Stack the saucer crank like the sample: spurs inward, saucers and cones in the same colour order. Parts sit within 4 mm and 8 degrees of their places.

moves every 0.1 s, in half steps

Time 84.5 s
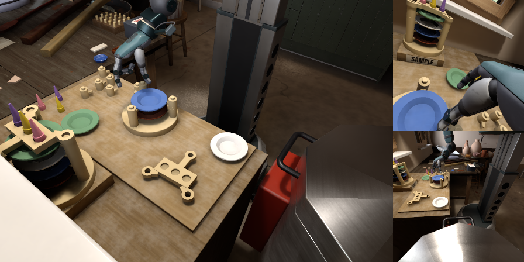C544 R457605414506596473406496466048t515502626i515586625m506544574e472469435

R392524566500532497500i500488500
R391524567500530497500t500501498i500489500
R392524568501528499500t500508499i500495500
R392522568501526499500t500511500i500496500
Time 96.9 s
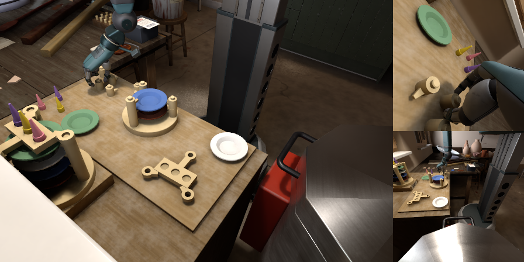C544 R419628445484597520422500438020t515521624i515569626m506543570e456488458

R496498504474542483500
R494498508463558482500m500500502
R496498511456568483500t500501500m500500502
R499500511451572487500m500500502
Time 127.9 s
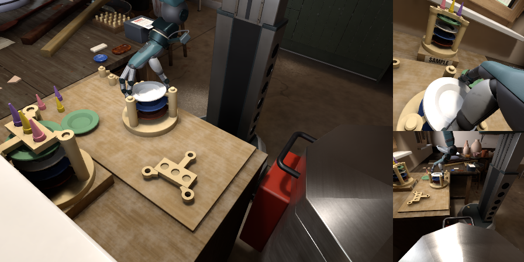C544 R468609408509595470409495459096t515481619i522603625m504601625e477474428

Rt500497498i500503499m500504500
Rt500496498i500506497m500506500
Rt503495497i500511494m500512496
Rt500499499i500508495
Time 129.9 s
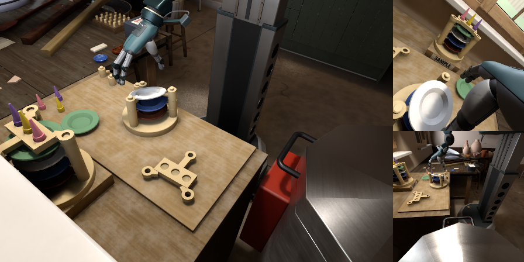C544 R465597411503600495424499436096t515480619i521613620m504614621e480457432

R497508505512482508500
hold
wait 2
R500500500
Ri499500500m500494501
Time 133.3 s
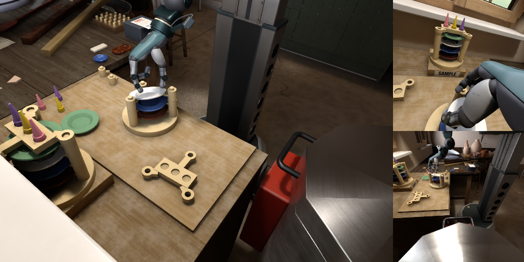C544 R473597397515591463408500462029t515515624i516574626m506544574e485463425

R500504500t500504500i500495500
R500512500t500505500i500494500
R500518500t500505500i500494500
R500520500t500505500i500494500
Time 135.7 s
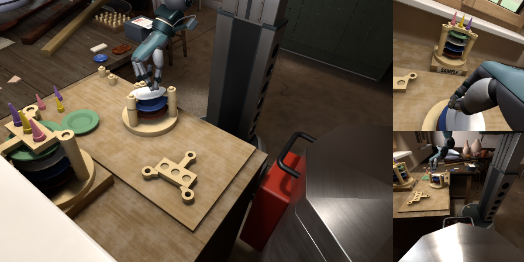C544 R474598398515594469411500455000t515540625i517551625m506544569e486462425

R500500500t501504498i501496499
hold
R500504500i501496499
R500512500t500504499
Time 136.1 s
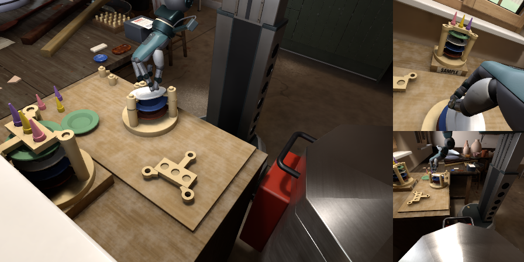C544 R474599398515594469411500455000t515539624i517550625m506544568e486462425

R500516500
R500518500
R500518500i500497499
R500518500
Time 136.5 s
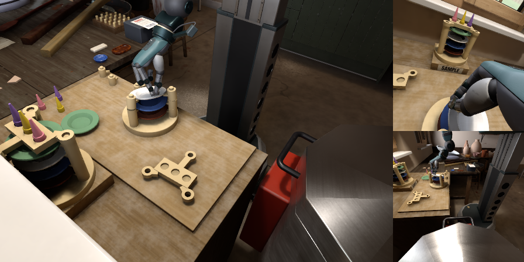C544 R474603398515594469411500455000t515539624i517550625m506544568e485466424

R501518499
R502516496500498500500
R503516492t501504499i501498499
R505510488500496500500
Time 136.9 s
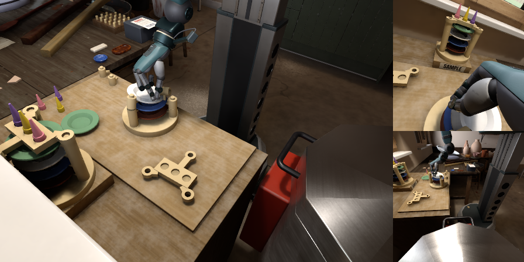C544 R475606397516594470411500454000t515539624i517550625m506544568e485470422

R505494488
R503472492t500503499i500501500m500500501
R500456497m500500502
R500452503m500500503
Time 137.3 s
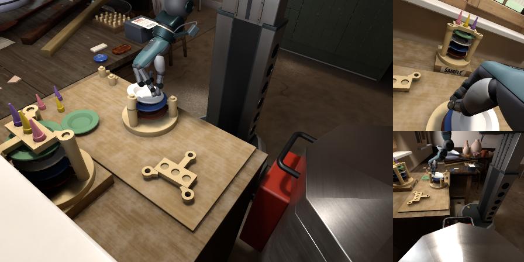C544 R475600396516594470412500453000t515538625i518549625m506544569e487465423

R498464504i500502500m500500503
hold
R500496500
hold
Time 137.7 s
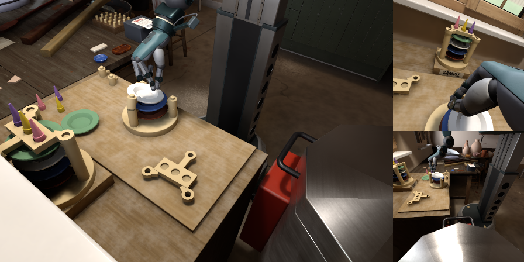C544 R475596396516594470412500453000t515538625i518549625m506544572e487460424

hold
hold
hold
hold
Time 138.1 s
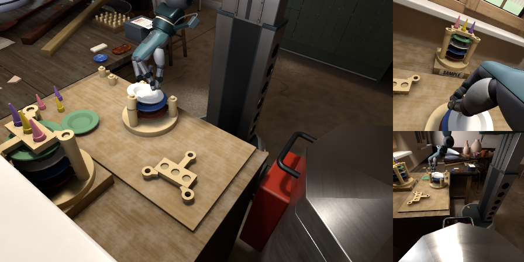C544 R475596396516594470412500453000t515538625i518549625m506544572e487460424

hold
Ri500502500
Rt500503498
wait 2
Rt500505499i500501500m500500499
Rt500505499m500500498
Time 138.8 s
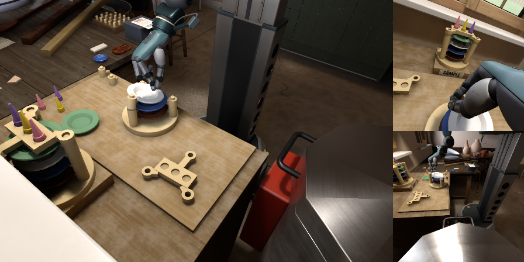C544 R475596396516594470412500453000t515538624i518549625m506544572e487460424

Rm500500497
Ri500501500
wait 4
Rt500504498
Ri500502500
hold
Ri500502500m500500499
Ri500502500
Ri500502500
R500500503i500502500
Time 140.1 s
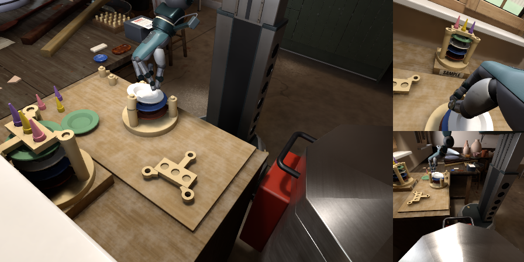C544 R475596396516594470412500453000t515538623i518549625m506544568e487460424

R493500519498500507500i500502500
R485500543496500514500i500502500
R474500571494502524500i500502500
R469500589492506531500t500503499i500502500
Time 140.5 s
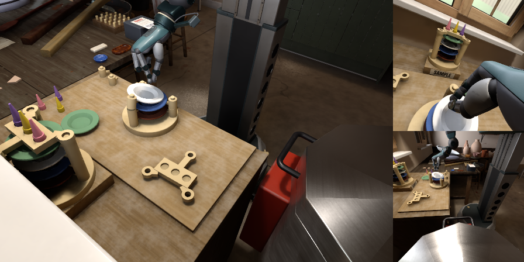C544 R471596407504594467412487454000t515538623i518549625m506544568e482463427

R472502583493508528500i500502500
R478502565496508522500i500502500
R486502539499504514500i500502500
R495500515500502506500i500502500
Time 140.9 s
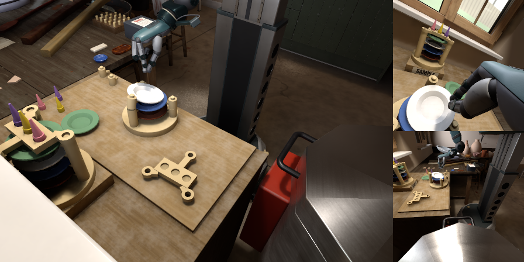C544 R467596418489593465413474458000t515538624i518549625m506544568e474472432

Ri500502500
Ri500502500
Rt500501499
Rt500499500i499510502m500500502
Rt499478503i498536503m499505520
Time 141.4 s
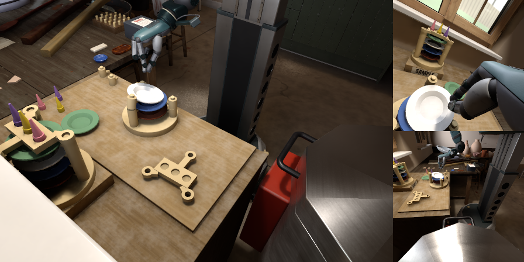C544 R467596418489593464413474458000t514536623i518551626m506544569e473472433

Rt500450499i500563496m498534544
Rt499433487i503572485m498567542
Rt499447484i505556479m499580521
Rt500467482i504529484
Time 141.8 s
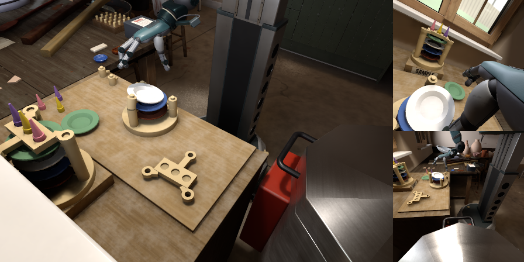C544 R467596418489593464413474458096t513471614i520625614m504612615e473472433

Rt501486489i502511492
Rt499495494i500506494m500510495
Rt501498498i500505495
Rt502500499i500504495
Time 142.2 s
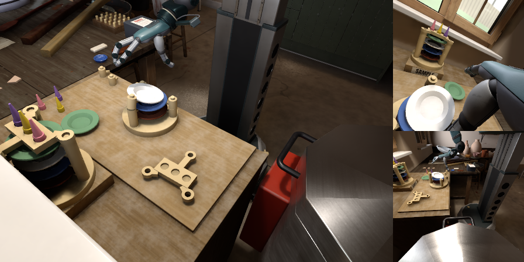C544 R467596418489593464413474458096t514463607i521629611m504629608e473472433

Rt499500500i500499499
Rt500500499i500502496m500501500
R501510492500498500500t500506504i500495501m500496504
R506530473500492500500
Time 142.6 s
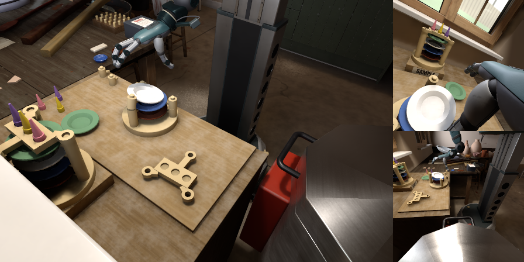C544 R467598417490593464413474458096t514465608i521626612m504629610e474473432

R509548462500490500500t501505504i500495502m500495504
R508560464499490501500t500503503m500496504
R507558475t500502502m500500501
R504544489500496500500t500501500i500497501m500499500
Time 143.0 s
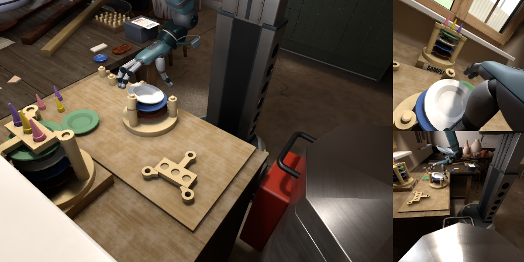C544 R468608410491593463416473453096t515469612i521623613m504624614e476484427

R500526497t500499499i501500500m500499500
R500512500t500500499i500499501
Rt500503502i500498501m500498501
Rt500506504i500495503m500497502
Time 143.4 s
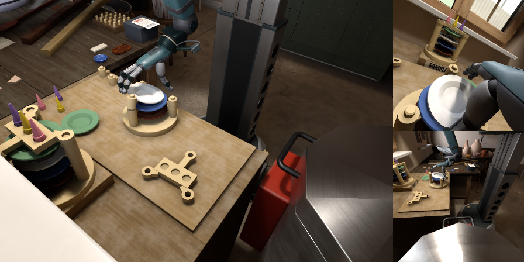C544 R468612410491593464416473452096t515470612i521621614m504623614e476487427

Rt500503503i500496504m500496504
Ri500498502
Rt500501501i500497503m500496504
Rt500502501i500494504m500495503
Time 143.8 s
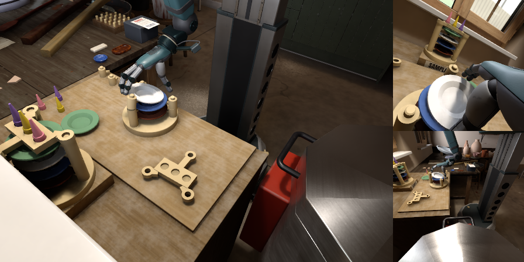C544 R468612410491593464416473452096t515473615i521617617m504619618e476487427

Rt500503502m500494503
Rt500504502i500493504m500495503
Rt500504502i500492504m500495503
Rt500504502i500493504m500496503
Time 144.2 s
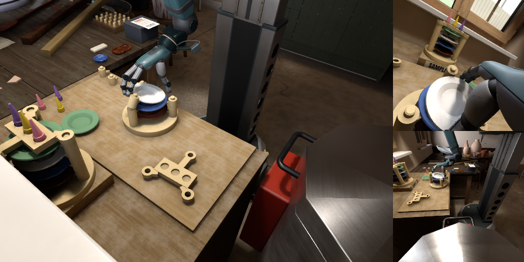C544 R468612410491593464416473452096t515478617i521609623m504612622e476487427

Rt500503502i500494503m500496503
Rt500503502i500495502m500495503
Rt500503502i500499500m500495502
Rt500505503m500494501
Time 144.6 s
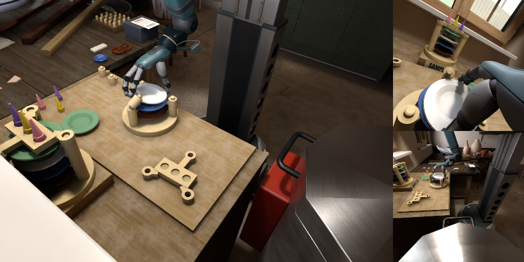C544 R468612410491593464416473452096t515482620i521604625m504607625e476487427

Rt500502501m500495500
Rt500500499m500494500
R500500500t500500499m500494500
Rt500504502i500499501m500499501
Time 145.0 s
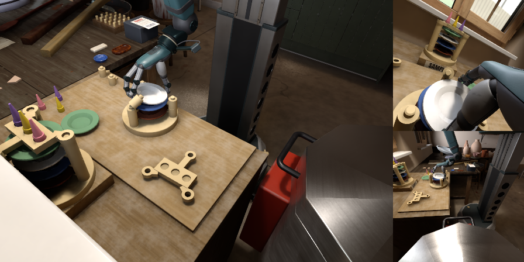C544 R468612410491593464416473452096t515481619i521603625m504601625e476487427

Rt500510504i500498501m500500501
Rt500514505i500496501m500499501
Rt500512503m500497500
Ri500493502m500494500
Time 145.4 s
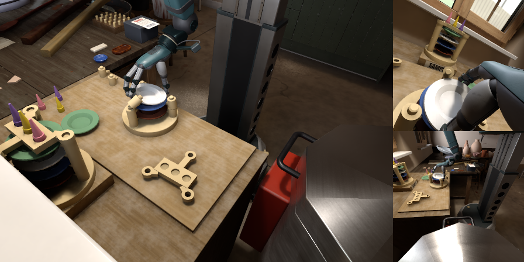C544 R469612410491593464416474452096t515486622i521605625m504605625e476487427

Rt500507502i500492503
Rm500492501
hold
hold
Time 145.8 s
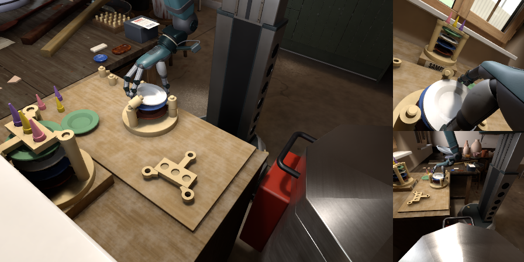C544 R468612410491593464416473452096t515484621i521602625m504603626e476487427

hold
R500498500
R497494500
R497492500
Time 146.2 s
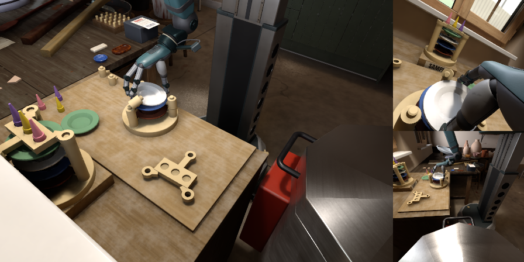C544 R468611410491593464416474452096t515485622i522600626m503604626e476486427

R496492498t499509502i499497501m501494500
R496492498
R496492498
R496492498
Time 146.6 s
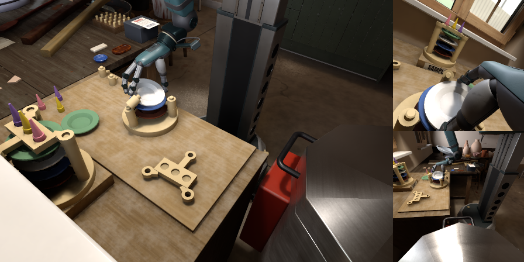C544 R468609410491593464416473452096t515487622i521599626m503606625e476485427

R497490500t498505501
R499488501
R500488500
R500486500
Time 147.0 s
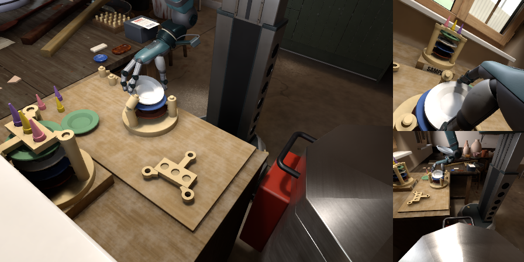C544 R468607410491593464416473452096t515487622i521599626m504606625e476482427

R501484501
R503480503
R504476504
R503474503
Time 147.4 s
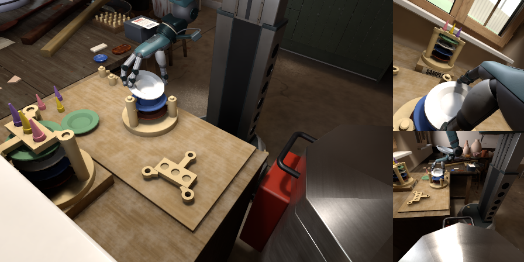C544 R468602410491593464416473452096t515487622i521599626m504606625e477478428

R504474504
R503476503t499504501m502490501
R501482501
R500490500
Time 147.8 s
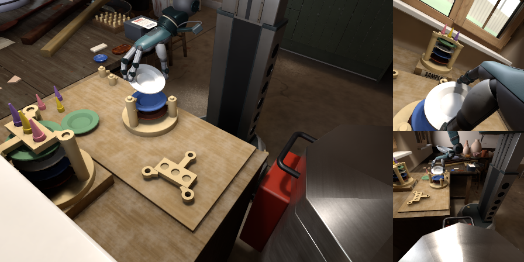C544 R469598411491593464416473452096t515486622i521598627m505606625e477474428

hold
hold
R513504494499498499500
R528510483496496496500
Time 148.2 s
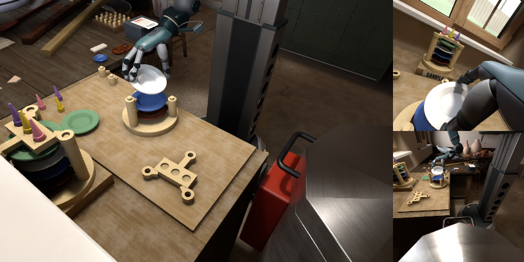C544 R471599410492593463417474452096t514486622i521598627m505606625e478474427

R544516472496492493500
R555522465496490490500
R562524461495488488500i499501500m500490501
R565524459492488488500
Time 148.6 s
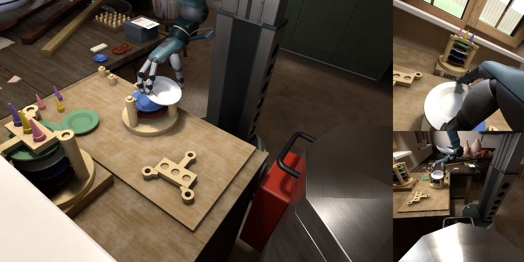C544 R482603402502591460419478446096t514486622i521598627m504605625e485478420

R566524457492488488500
R565526459495488488500
R565526459497488487500
R565524459495488488500
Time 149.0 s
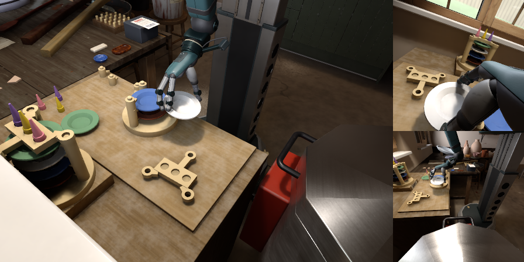C544 R496609393513589457422483440096t514486622i521598627m504605625e496483413

R566524457495488488500
R568526459494490487500
R565526459494490487500
R563530460497490487500
